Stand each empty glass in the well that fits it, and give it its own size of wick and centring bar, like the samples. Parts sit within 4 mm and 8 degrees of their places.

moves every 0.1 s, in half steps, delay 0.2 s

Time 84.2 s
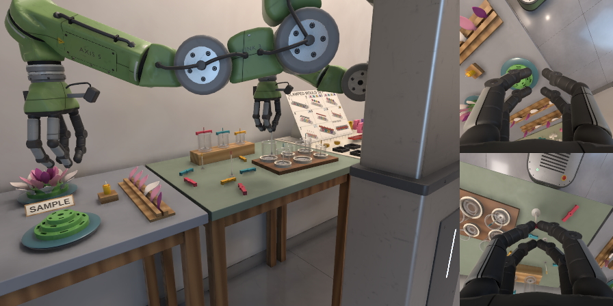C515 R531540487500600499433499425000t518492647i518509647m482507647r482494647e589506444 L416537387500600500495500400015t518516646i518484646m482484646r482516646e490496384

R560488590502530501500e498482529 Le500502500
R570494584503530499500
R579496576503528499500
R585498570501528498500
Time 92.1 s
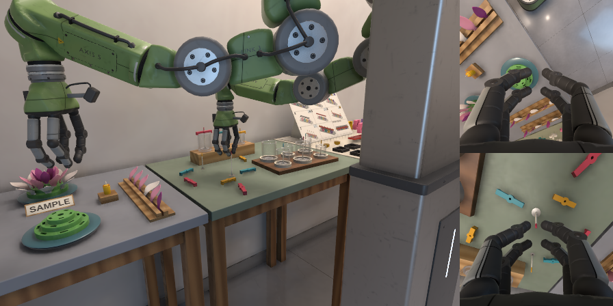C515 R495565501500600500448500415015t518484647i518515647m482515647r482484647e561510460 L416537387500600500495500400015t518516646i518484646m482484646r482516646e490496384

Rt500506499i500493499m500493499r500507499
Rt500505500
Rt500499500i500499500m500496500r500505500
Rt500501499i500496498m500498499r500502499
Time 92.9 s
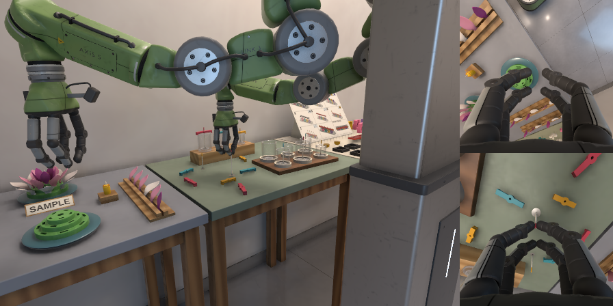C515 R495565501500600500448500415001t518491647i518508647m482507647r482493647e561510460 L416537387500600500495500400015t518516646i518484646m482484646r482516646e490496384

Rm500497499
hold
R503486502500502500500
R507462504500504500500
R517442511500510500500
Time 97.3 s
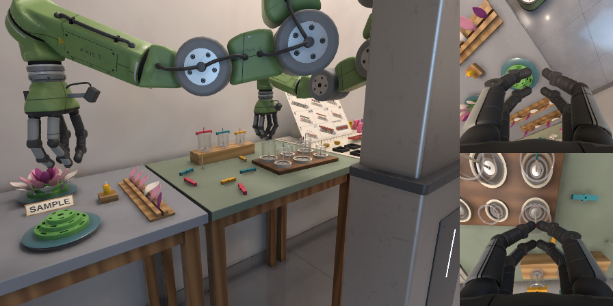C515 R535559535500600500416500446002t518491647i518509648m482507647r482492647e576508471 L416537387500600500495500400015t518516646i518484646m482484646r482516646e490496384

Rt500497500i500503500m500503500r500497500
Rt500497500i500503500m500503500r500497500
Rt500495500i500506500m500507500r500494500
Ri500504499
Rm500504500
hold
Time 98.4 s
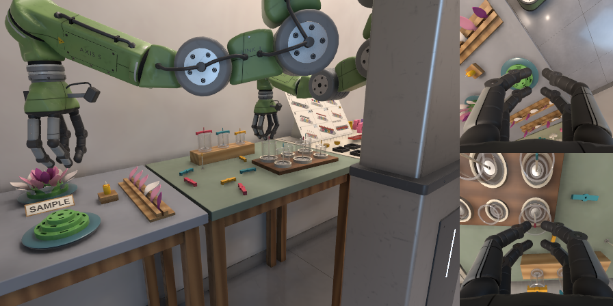C515 R535559535500600500416500446015t518485647i518515647m482515647r482485647e576508471 L416537387500600500495500400015t518516646i518484646m482484646r482516646e490496384

R433482485507488504500
R409498482510484508500
R397506479510482510500
R394512478510480510500
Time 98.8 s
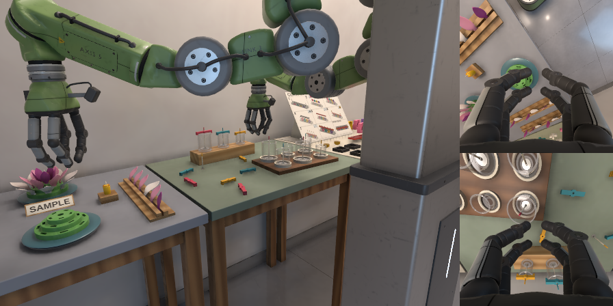C515 R525553533498600503419500441016t518484647i518516647m482516647r482484647e573506471 L416537387500600500495500400015t518516646i518484646m482484646r482516646e490496384

R393514479512480511500
R395516478511480513500
R395516478511480513500
R395518478511480513500
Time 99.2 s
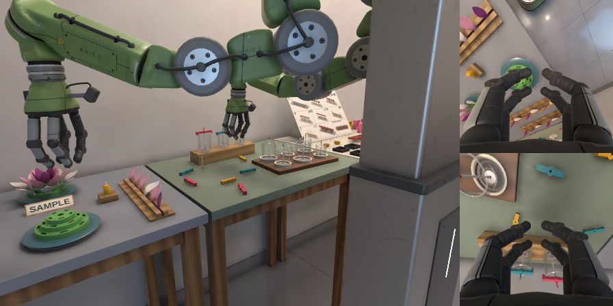C515 R501556529491599510428500430016t518484647i518516647m482516647r482484647e564507470 L416537387500600500495500400015t518516646i518484646m482484646r482516646e490496384

R395518478510480515500
R401518481510480515500
R413518484508484514500
R439520487506488510500
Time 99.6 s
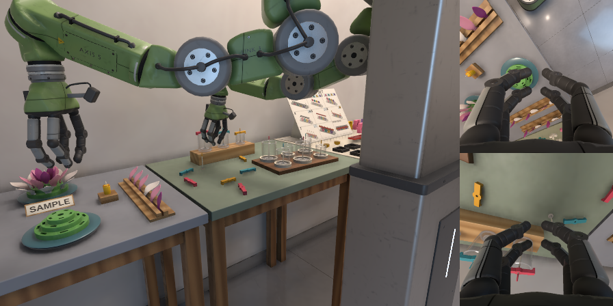C515 R479560525481597515439500421016t518484647i518516647m482516647r482484647e554507470 L416537387500600500495500400015t518516646i518484646m482484646r482516646e490496384

R465518492503492506500
R486510497
hold
R503500499
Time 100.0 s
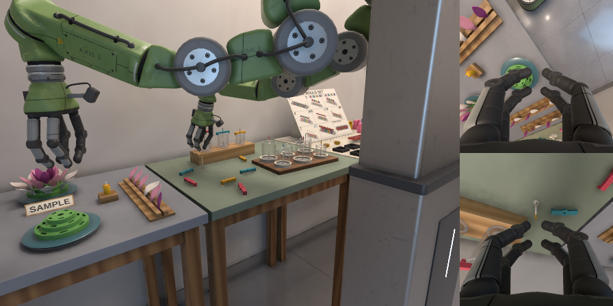C515 R466564523475595517446501416016t518484647i518516647m482516647r482484647e547505470 L416537387500600500495500400015t518516646i518484646m482484646r482516646e490496384

hold
hold
hold
hold
R506512501
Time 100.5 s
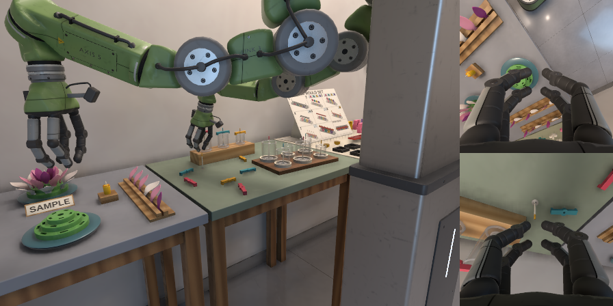C515 R466565523474595517446500416016t518484647i518516647m482516647r482484647e547505470 L416537387500600500495500400015t518516646i518484646m482484646r482516646e490496384

R507526504
R506530501
R503522502
R503512499
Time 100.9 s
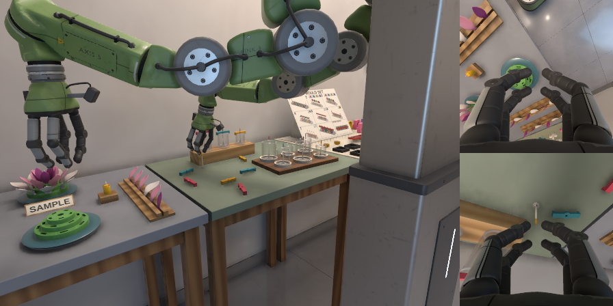C515 R466568523475595517446500416016t518484647i518516647m482516647r482484647e547505470 L416537387500600500495500400015t518516646i518484646m482484646r482516646e490496384

R503502499
hold
hold
Rt500504500i500497500m500497500r500503500
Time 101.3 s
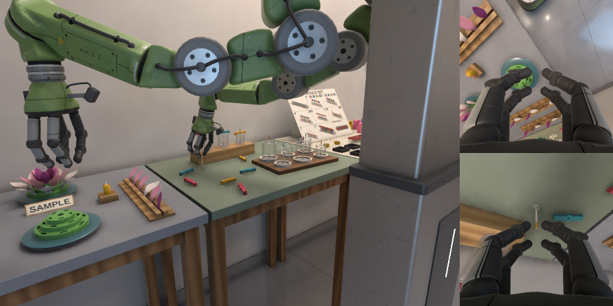C515 R466571524474595517446500416016t518484647i518516647m482516647r482484647e547506471 L416537387500600500495500400015t518516646i518484646m482484646r482516646e490496384

Rt500506500i500495500m500495500r500505500
Rt500506500i500495500m500495500r500505500
Rt500506500i500495500m500495500r500505500
Rt500506500i500495500m500495500r500505500
Rt500505500i500495500m500495500r500505500
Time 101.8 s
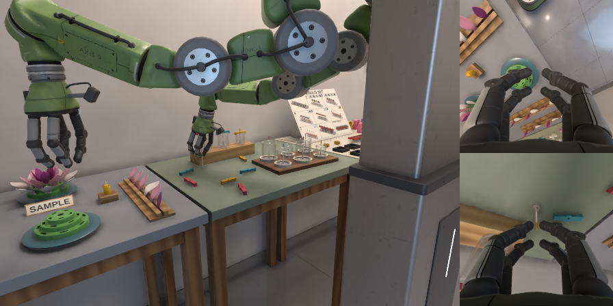C515 R467571524474595517446500416007t518489647i518512647m482512647r482488647e547506471 L416537387500600500495500400015t518516646i518484646m482484646r482516646e490496384

Rt500502499i500498499
Rt500503498i500495498m500498499r500502499
Rm500498498
Ri500496498
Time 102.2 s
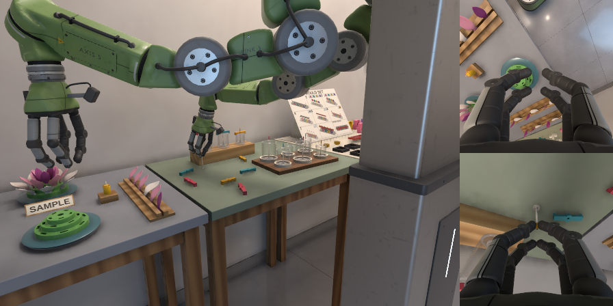C515 R466571524474595517446500416001t518493648i518510648m482507647r482493647e547506471 L416537387500600500495500400015t518516646i518484646m482484646r482516646e490496384

hold
hold
R515476502500504500500
R531452506499508502500
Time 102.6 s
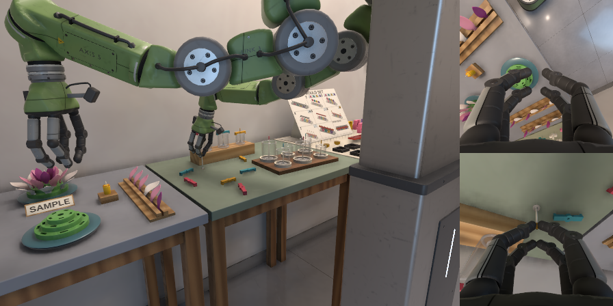C515 R466571524474595517446500416000t518493647i518510647m482507646r482493646e547506471 L416537387500600500495500400015t518516646i518484646m482484646r482516646e490496384

R557442513499512502500
R582444521500516500500
R597450524500520500500
R600456526500520500500
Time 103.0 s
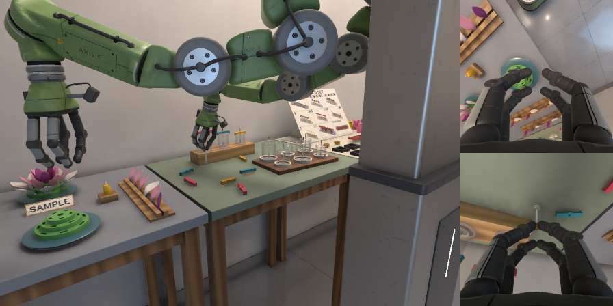C515 R470565524474595518442500418000t518493647i518510647m482507646r482493646e552508469 L416537387500600500495500400015t518516646i518484646m482484646r482516646e490496384

R602460527498520499500
R602462527499520497500e550500493 Le497502501
R602464527499520497500
R605464526500520500500
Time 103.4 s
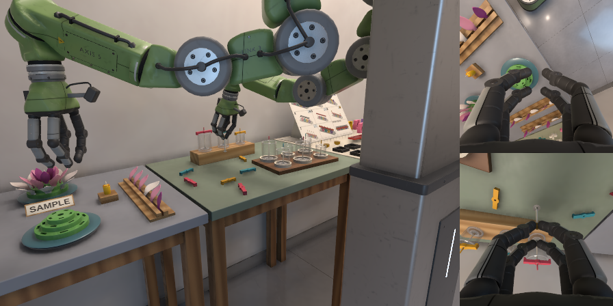C515 R493554530477595521431499428000t518493647i518510647m482507646r482493646e564512467 L416537387500600500495500400015t518516646i518484646m482484646r482516646e490496384

R606466527500518500500
R605464526498518499500
R604466528498520499500
R604468528499520497500
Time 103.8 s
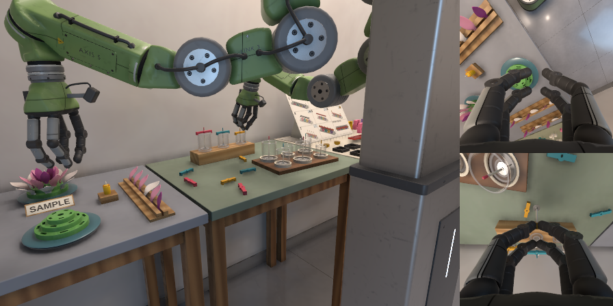C515 R514546535480595524421499438000t518493647i518510647m482507646r482493646e574513464 L416537387500600500495500400015t518516646i518484646m482484646r482516646e490496384

R606472527499520497500
R605478526500520500500
R598492525500518500500
R588508523499516497500
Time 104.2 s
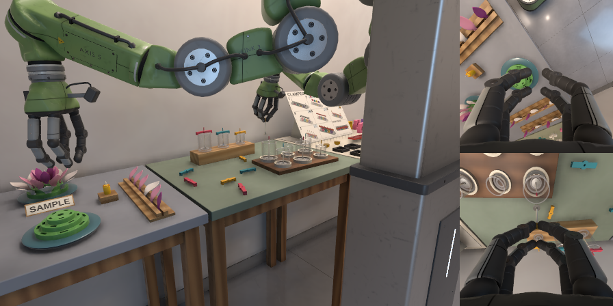C515 R533541540483595526414499448000t518493647i518510647m482507646r482493646e582512464 L416537387500600500495500400015t518516646i518484646m482484646r482516646e490496384

R570530518499516497500
R552546513500514500500
R531554506500512500500
R515558502501508498500
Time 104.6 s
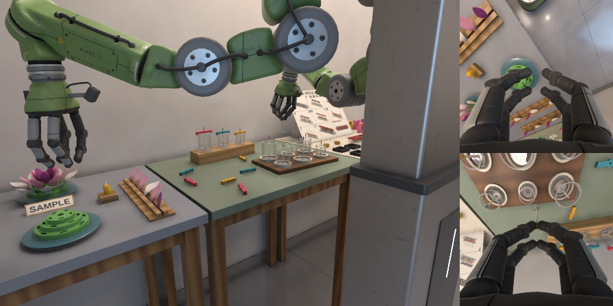C515 R552540545486595527409499459000t518493647i518510647m482507646r482493646e587513462 L416537387500600500495500400015t518516646i518484646m482484646r482516646e490496384

R506564501
R503566499500502500500
R501556498
R501542498
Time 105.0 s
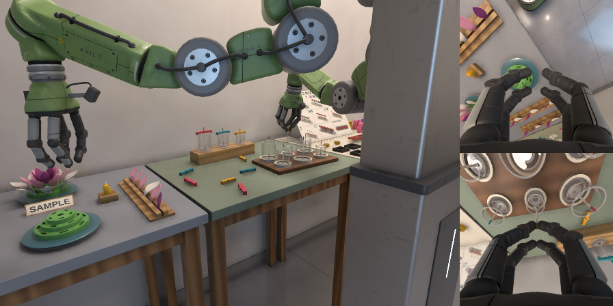C515 R558554546489595528406499466000t518493647i518510647m482507646r482493646e589518459 L416537387500600500495500400015t518516646i518484646m482484646r482516646e490496384

R501524498502500501500
hold
R503498499
hold
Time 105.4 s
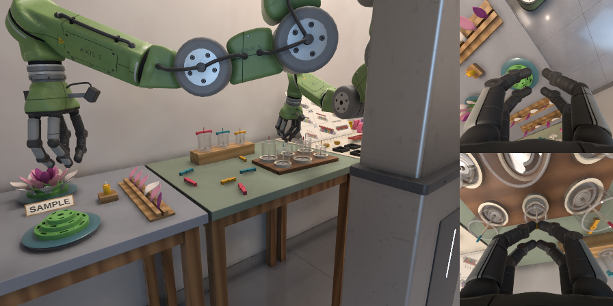C515 R558564546489595528406499467000t518493647i518510647m482507646r482493646e590521458 L416537387500600500495500400015t518516646i518484646m482484646r482516646e490496384

hold
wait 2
R503498502
R505498503
R503502502
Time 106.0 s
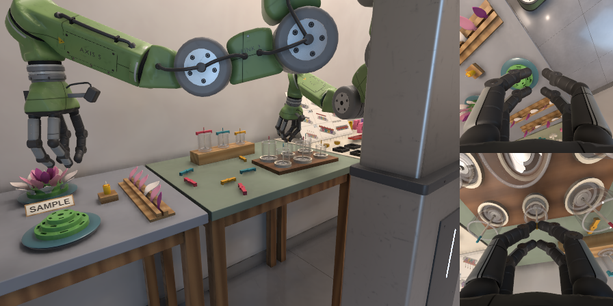C515 R558564546489595528406499467000t518493647i518510647m482507646r482493646e590521457 L416537387500600500495500400015t518516646i518484646m482484646r482516646e490496384

R503506499
hold
R503504499
hold
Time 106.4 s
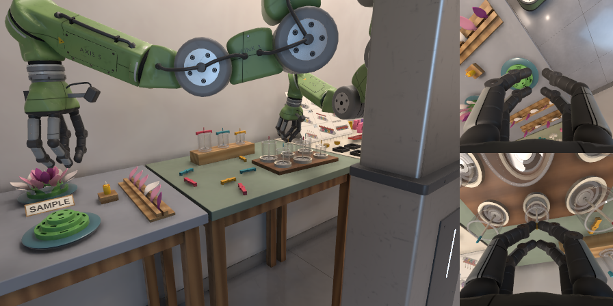C515 R559564547489595528406499467000t518493647i518510647m482507646r482493646e590521458 L416537387500600500495500400015t518516646i518484646m482484646r482516646e490496384

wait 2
Rt500501499i500498499m500499499
Rt499500500i500499500m500499500r500501500
Rt500499500i500501500m500501500r500499500
Rt500498500i500502500m500502500r500498500
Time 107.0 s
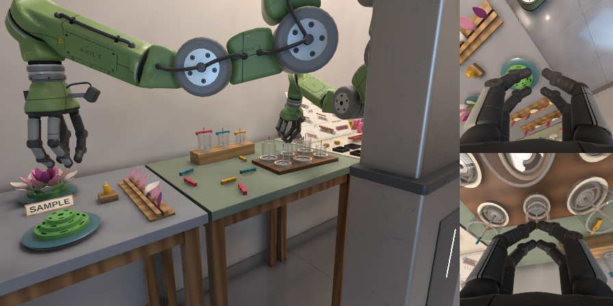C515 R559565547489595528406499467001t518493647i518510647m482507646r482493646e590521458 L416537387500600500495500400015t518516646i518484646m482484646r482516646e490496384

Rt500498500i500503500m500503500r500497500
Rt500497500i500503500m500503500r500496500
Rt500494500i500505500m500506500r500494500
Ri500502499
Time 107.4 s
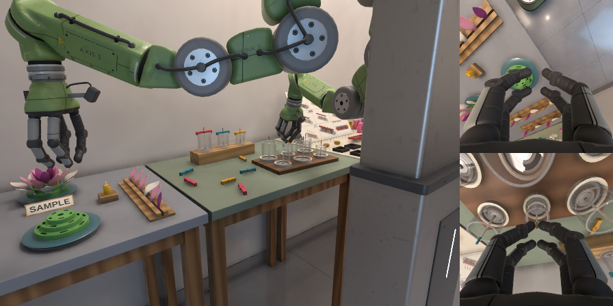C515 R559565547489595528406499467004t518491647i518511647m482508646r482492646e590521458 L416537387500600500495500400015t518516646i518484646m482484646r482516646e490496384

Ri500501500
Rm500502501
hold
hold
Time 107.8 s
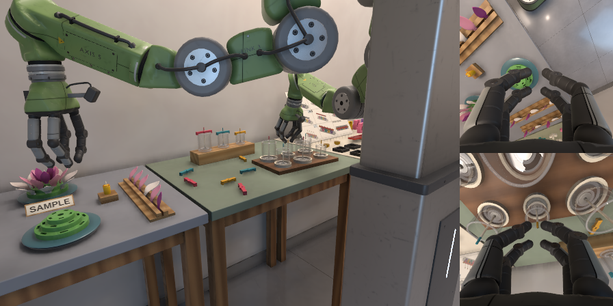C515 R559565547489595528406499467013t518486647i518515646m482514646r482486646e590521458 L416537387500600500495500400015t518516646i518484646m482484646r482516646e490496384

R499478497t500495500i500505500m500505500r500495500
R492458498498500499500t500491500i500508500m500508500r500491500
R466456499495500497500
R436468501490498497500
R409486500487498495500i500502500
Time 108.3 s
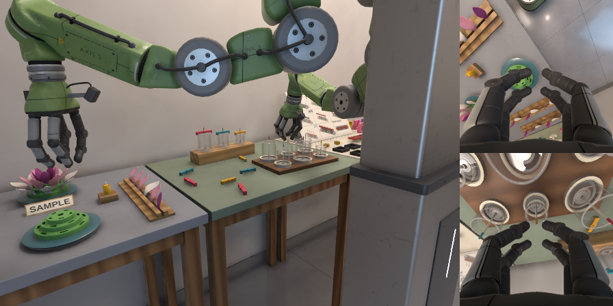C515 R558561547489595528406499467023t518480647i518519647m482519647r482481646e590520459 L416537387500600500495500400015t518516646i518484646m482484646r482516646e490496384

R394502501483498493500
R391514499483498493500
R391520499485496494500
R398532498485496494500
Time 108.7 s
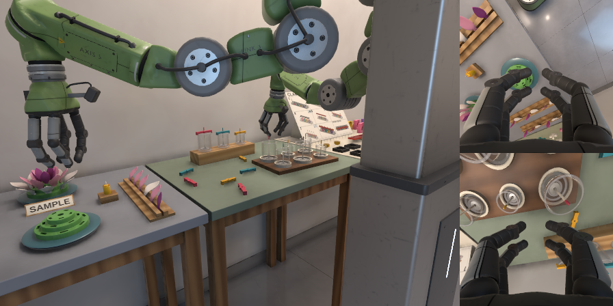C515 R540558547493598519406499466031t518476647i518523647m482523647r482477647e580515469 L416537387500600500495500400015t518516646i518484646m482484646r482516646e490496384

R407542499484498496500
R426556498486498497500
R447564500489498496500
R475558500492498498500
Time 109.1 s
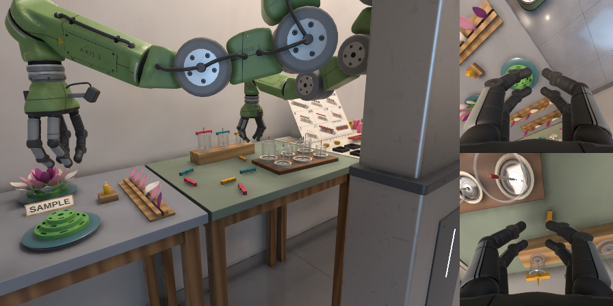C515 R521563547497600508407501464031t518476647i518523647m482523647r482477647e566507481 L416537387500600500495500400015t518516646i518484646m482484646r482516646e490496384

R491544500
R503526499499500502500
hold
hold
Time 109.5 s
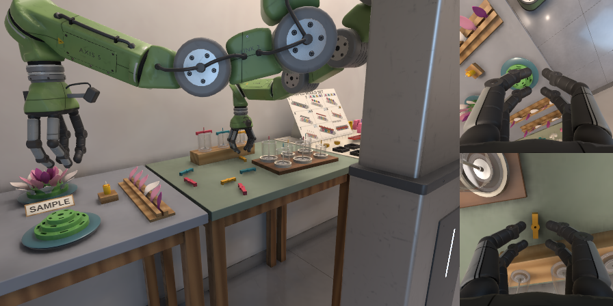C515 R510576547501600500407501463031t518476647i518523647m482523647r482477647e558503487 L416537387500600500495500400015t518516646i518484646m482484646r482516646e490496384

R503500499
hold
hold
R504514500t500504500i500496500m500497500r500503500
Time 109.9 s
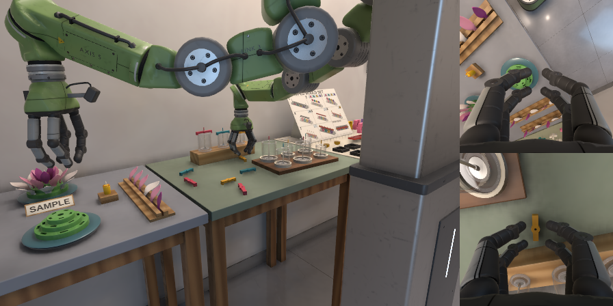C515 R511578547500600500407500463031t518476647i518523647m482523647r482477647e558503487 L416537387500600500495500400015t518516646i518484646m482484646r482516646e490496383

R506528501t500506500i500494500m500494500r500505500
R505530498t500506500i500494500r500505500
R503522499t500506500i500494500m500494500r500505500
Rt500506500i500494500m500494500r500505500
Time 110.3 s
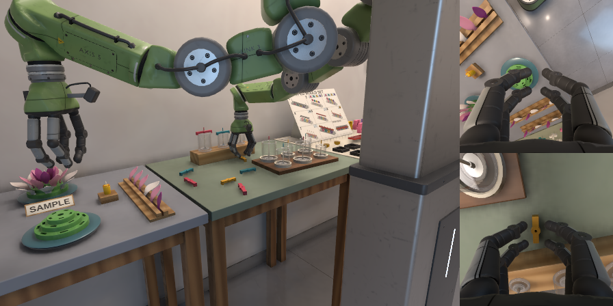C515 R511580547500600500407500463027t518478647i518521647m482522647r482478647e558503488 L416537387500600500495500400015t518516646i518484646m482484646r482516646e490496384

R503502499t500506500i500494500m500494500r500505500
Rt500506500i500494500m500494500r500505500
Rt500501500i500499500m500494500r500505500
Ri500499499m500499499r500502500
